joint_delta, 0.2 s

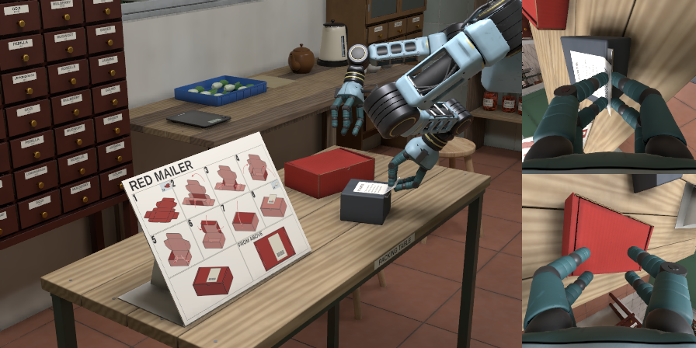R joints 42 49 -50 74 96 -74 -68, 516 -251 150, 2 56 -83, 24 80 55, 45, tips 18 -30 131, 19 31 131, -19 30 131, -19 -31 131. L joints 54 18 -115 118 9 -96 117, 312 22 98, 59 2 -81, -81 -3 -59, 0, tips 19 7 131, 19 -8 132, -19 -9 131, -19 9 131. Torso joints 813. Base. Camera 2 1788 739, 34 -88 -33, -94 -35 -1

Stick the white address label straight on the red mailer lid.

R500499500499500500500500t500500500i500500500m500500500r500500500 L500500500499500500500501t499500500i500500499m500504501r500496501 B500500500
